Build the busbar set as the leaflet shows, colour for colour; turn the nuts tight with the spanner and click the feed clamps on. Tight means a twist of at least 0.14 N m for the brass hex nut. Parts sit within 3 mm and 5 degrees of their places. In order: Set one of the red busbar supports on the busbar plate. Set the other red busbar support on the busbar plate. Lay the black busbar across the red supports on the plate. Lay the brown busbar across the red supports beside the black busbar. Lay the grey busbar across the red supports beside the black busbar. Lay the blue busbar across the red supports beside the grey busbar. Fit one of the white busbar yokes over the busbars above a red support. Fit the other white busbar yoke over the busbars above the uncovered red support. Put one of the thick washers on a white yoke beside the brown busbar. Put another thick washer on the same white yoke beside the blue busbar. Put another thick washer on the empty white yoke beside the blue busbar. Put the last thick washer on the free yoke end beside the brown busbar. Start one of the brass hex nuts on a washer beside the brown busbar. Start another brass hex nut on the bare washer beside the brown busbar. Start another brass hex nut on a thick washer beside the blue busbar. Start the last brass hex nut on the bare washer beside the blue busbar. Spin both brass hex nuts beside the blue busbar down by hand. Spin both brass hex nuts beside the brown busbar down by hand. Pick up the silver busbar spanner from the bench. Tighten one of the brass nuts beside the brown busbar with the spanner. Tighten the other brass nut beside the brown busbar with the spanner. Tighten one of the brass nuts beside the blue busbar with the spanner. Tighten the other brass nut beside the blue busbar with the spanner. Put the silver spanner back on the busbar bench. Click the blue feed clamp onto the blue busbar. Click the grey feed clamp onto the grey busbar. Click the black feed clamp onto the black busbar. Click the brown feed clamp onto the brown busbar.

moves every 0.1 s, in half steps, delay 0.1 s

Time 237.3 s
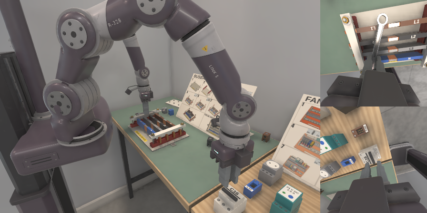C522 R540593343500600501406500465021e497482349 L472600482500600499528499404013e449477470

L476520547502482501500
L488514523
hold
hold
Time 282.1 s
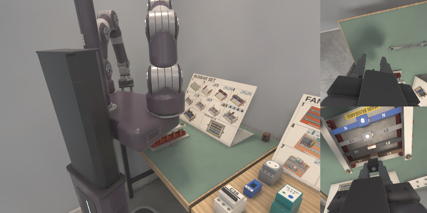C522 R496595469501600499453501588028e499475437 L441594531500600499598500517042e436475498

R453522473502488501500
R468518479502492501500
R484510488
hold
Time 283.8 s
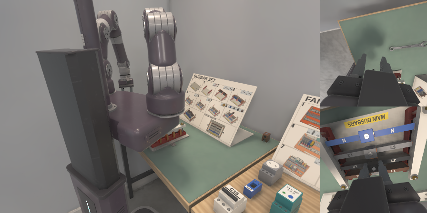C522 R492607467500600499449501586028e495484443 L441594531500600499598500517042e436475498

R501518496
R500524497
R500526497
R500524497
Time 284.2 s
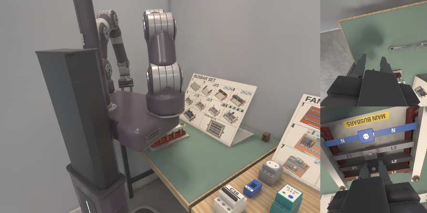C522 R492607467500600499449501586028e495485444 L441594530500600499598500517042e436475498

R500518497
R500508497
R500500497
R500494497
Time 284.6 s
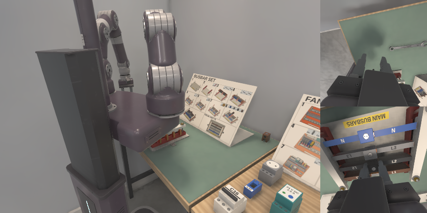C522 R492607467500600499449501586028e495484443 L441595531500600499598500517042e436476498

R500492497
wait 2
R500494497
R500498497
hold
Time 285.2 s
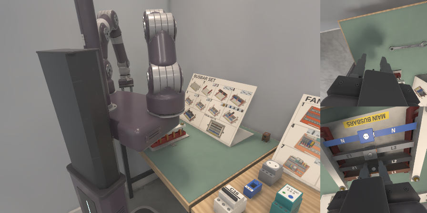C522 R492607467500600499449501586028e495484443 L441594531500600499598500517042e436475498

R500498497500500500514
hold
hold
hold
R502496497
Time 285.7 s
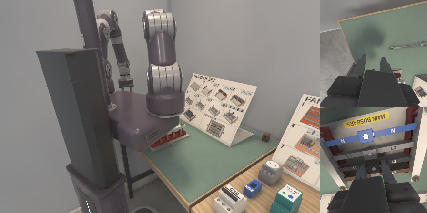C522 R492607467500600499449501586042e495484443 L441594531500600499598500517042e436475498

R502478497
R505458494500502500503
R528450476500504500500
R556454454500506500500
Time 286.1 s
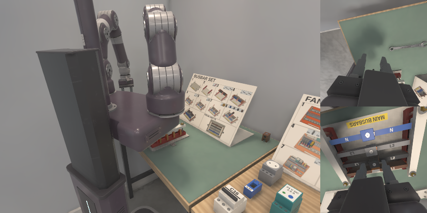C522 R495599465500600499450501587045e497478438 L441595531500600499598500517042e436475498

R574470435500510500500
R586488422500514500500
R590496417500516500500
R588500416500516497500
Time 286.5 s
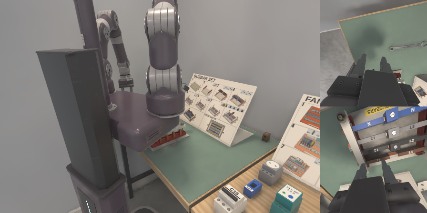C522 R513595450499600500458499591045e509472428 L441594531500600499598500517042e436475498

R588500416498518496500
R586500414498518499500
R588500416498520499500
R591502415498524499500
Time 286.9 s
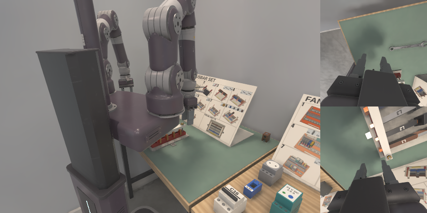C522 R532595433499600500472499596045e522470418 L441594531500600499598500517042e436475498

R593504416498526496500
R594508418498528496500
R595510423498528499500
R599512431498526499500
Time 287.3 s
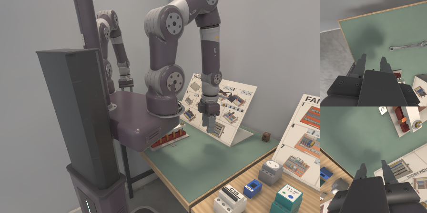C522 R552597416498600501492499600045e536472407 L441594531500600499598500517042e436475498

R606516446497522498500
R611520462497516498500
R607520481497510498500
R598520497
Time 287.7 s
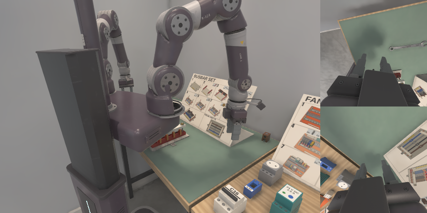C522 R575601408498600500505500600045e550479402 L441594531500600499598500517042e436475498

R585516509
R572512517500498497500
R564510521500492497500
R563510526500488497500
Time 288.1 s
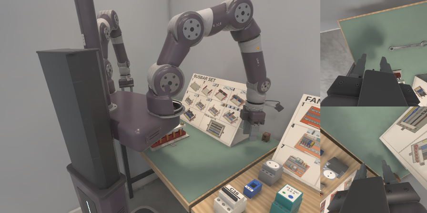C522 R592604412499600500503501600045e558487404 L441594531500600499598500517042e436475498

R561510525501494498500
R561508525501504498500
R561508525501514498500
R561510525501526498500
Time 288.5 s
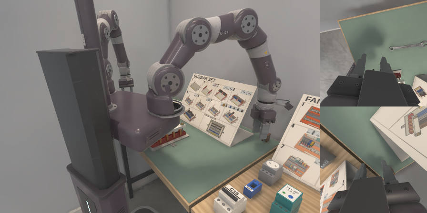C522 R606606418499600500505500600045e565495406 L441594531500600499598500517042e436475498

R557510527501542498500
R555508530500556497500
R547506531500570497500
R535506530501578498500
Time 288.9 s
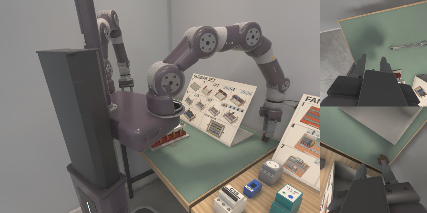C522 R619609425499600500551501586045e570504410 L441594531500600499598500517042e436475498

R520502524501566498500
R508500516500544500500
R503498507500522500500
R500498500501506498500
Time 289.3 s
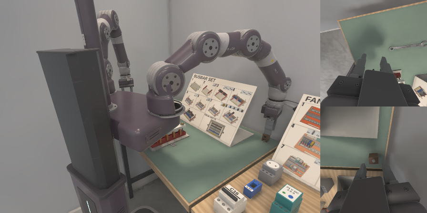C522 R622609428499600500573501568045e571508412 L441594531500600499598500517042e436475498

hold
hold
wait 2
R497498500
hold
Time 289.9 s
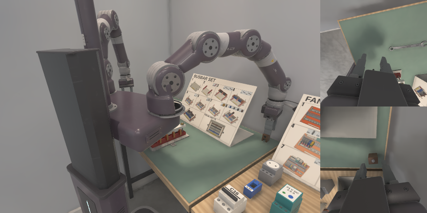C522 R622609428500600500573500568045e571507412 L441594531500600499598500517042e436475498

hold
hold
R492506504500510500500
R490516507500520500500
R491522506500514500500
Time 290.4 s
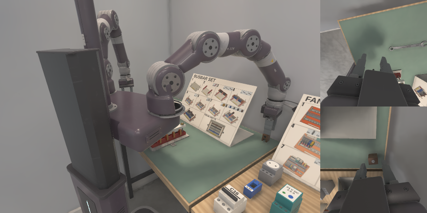C522 R621611429500600500578500562045e571508413 L441594531500600499598500517042e436475498

R496524502
R498522499
R498518499500500500500
hold
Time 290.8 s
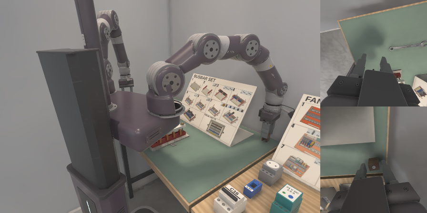C522 R620616429499600500579500561045e572512413 L441594531500600499598500517042e436475498

R498502499500500500460
R498498499500500500460
R498498499500500500460
R498496499501500498490
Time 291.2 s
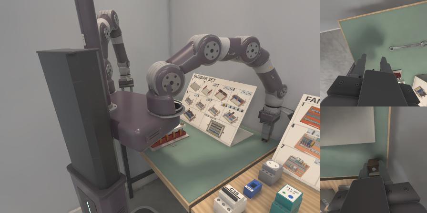C522 R620617429499600500579501561028e572513413 L441594531500600499598500517042e436475498

R498496499501500498490
R498490499500500500490
R497480498500494500500
R494464488500464500500
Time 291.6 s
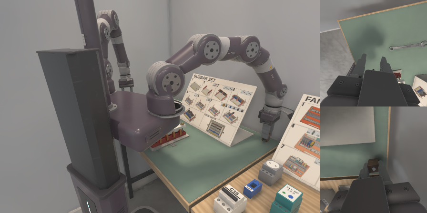C522 R620615429500600500578500562028e572511413 L441594531500600499598500517042e436475498

R486454475500432500500
R471464465500414500500
R456478458499410502500
R444484462499424502500
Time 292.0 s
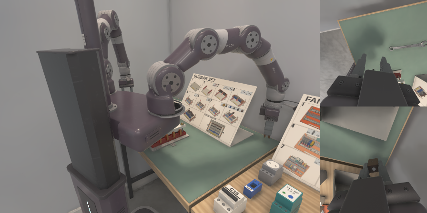C522 R616608423500600500537500593028e568501409 L441594531500600499598500517042e436475498

R437486467500446500500
R432488471500466500500
R428488473499480502500
R429488471499496502500
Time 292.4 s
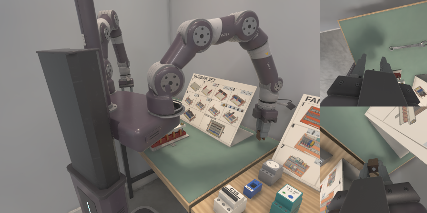C522 R602606416500600500501500600028e561491405 L441594531500600499598500517042e436475498

R431488470499508502500
R431486472500512500500
R428484477500510500500
R413478487499502502500
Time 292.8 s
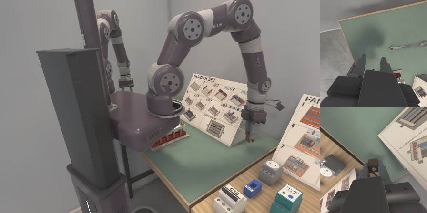C522 R585602410500600500505500600028e554483402 L441594531500600499598500517042e436475498

R398474498499496502500
R389472516500492503500
R387470534500486503500
R393472553500480503500
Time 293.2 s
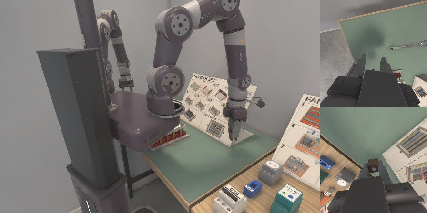C522 R562596413501600499498501600028e540473405 L441594531500600499598500518042e436475498

R399478568500474503500
R405482577502472501500
R407484584503472502500
R409490585502472504500
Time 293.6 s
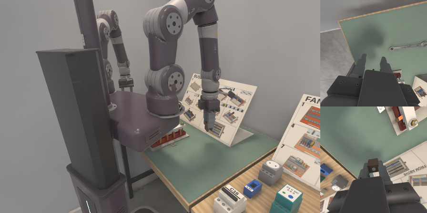C522 R541592429501600499478501598028e525469414 L441594531500600499598500517042e436475498

R406494585500474503500
R406498585502478504500
R406500585502480504500
R408500586503480502500
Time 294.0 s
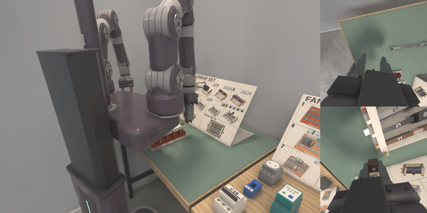C522 R521592447501600498461502592028e513469425 L441594531500600499598500517042e436475498

R411500589503482502500
R415504587502486504500
R424510581500490503500
R445522562502494501500
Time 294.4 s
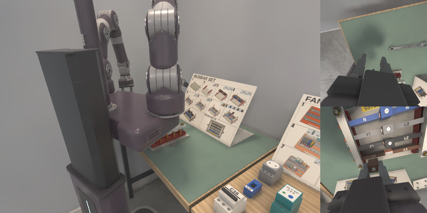C522 R503593466501600499450502587028e502474435 L441594531500600499598500517042e436475498

R467530538503496502500
R485520517
hold
R498498499
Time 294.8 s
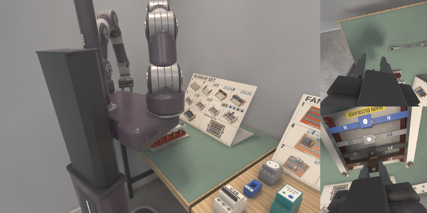C522 R499598471500600500449500586028e500478440 L441595531500600499598500517042e436475498

hold
R501502498
R509514501
R514524505
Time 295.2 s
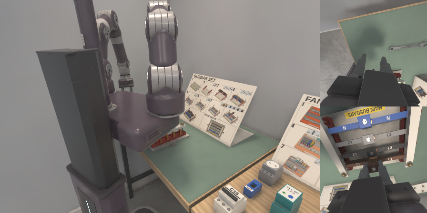C522 R499598471500600500449500586028e500479441 L441594531500600499598500517042e436475498

R510518503500500500500
R503508500
R500508497
R500514497
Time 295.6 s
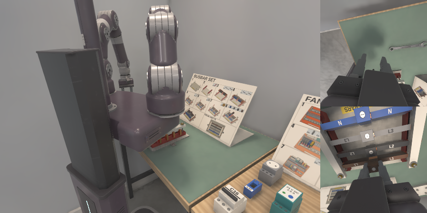C522 R501603472500600499449500586028e501482444 L441594531500600499598500517042e436475498

R501516498
R501516498
R500520497
R500518497
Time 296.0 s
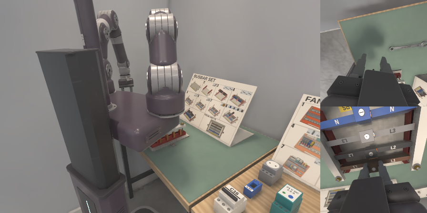C522 R501606472500600499449500586028e501485446 L441594531500600499598500517042e436475498

R500520497
R500526497
R500528497
R500524497
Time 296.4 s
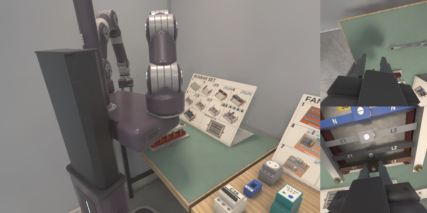C522 R501607472500600499449501586028e501486446 L441594530500600499598500517042e436475498

R500518497
R498510499
R498500499
R498494499
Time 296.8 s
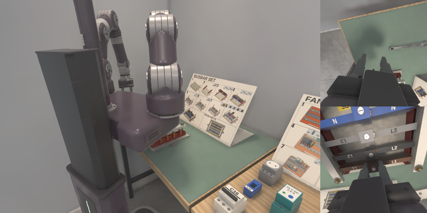C522 R501607472500600499449501586028e501485446 L441595531500600499598500517042e436476498

R498492499
hold
hold
R498494499
R498498499
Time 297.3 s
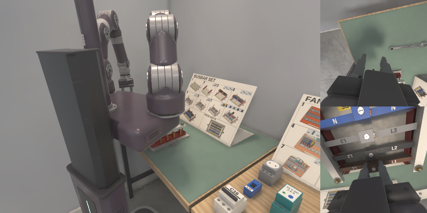C522 R501607472500600499449501586028e501485446 L441594531500600499598500517042e436475498

hold
R498498499500500500514
hold
hold
hold
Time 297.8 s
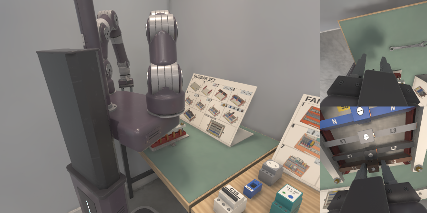C522 R501607472500600499449501586042e501485446 L441594531500600499598500517042e436475498

R501496496
R501478496
R502456494
R510442483
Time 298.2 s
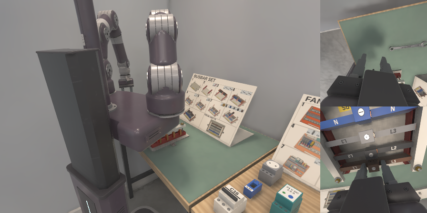C522 R501602472500600499449501586042e501481443 L441594531500600499598500517042e436475498

R520436465
R532442442
R542448424
R547452418
